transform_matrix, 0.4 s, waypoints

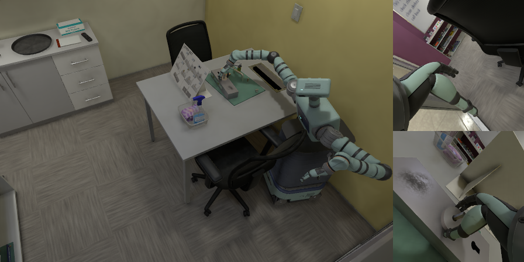R 559 -598 84, 0 0 -100, 95 33 0, 54, tips 13 5 104, 20 72 105, 5 71 105. L 325 455 175, 0 0 -100, -100 0 0, 81, tips 13 10 103, 18 -89 104, 3 -89 105. Base. Camera 1088 1104 1440, -12 -65 -75, -99 16 2
right matrix: -0.325 0.946 0.000 0.559 0.946 0.325 0.003 -0.598 0.003 0.001 -1.000 0.084; gripper: 0.054; thumb: 0.013 0.005 0.104; index: 0.020 0.072 0.105; middle: 0.005 0.071 0.105
left matrix: -0.001 -1.000 0.004 0.325 -1.000 0.001 0.002 0.455 -0.002 -0.004 -1.000 0.175; gripper: 0.081; thumb: 0.013 0.010 0.103; index: 0.018 -0.089 0.104; middle: 0.003 -0.089 0.105
base: 0.000 0.000 0.000

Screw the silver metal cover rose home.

right matrix: 0.053 0.999 -0.008 0.558 0.999 -0.053 -0.002 -0.598 -0.003 -0.008 -1.000 0.082; gripper: 0.036; thumb: 0.014 0.016 0.104; index: 0.019 0.067 0.105; middle: 0.005 0.064 0.104
left matrix: -0.001 -1.000 0.000 0.326 -1.000 0.001 0.000 0.455 0.000 0.000 -1.000 0.175
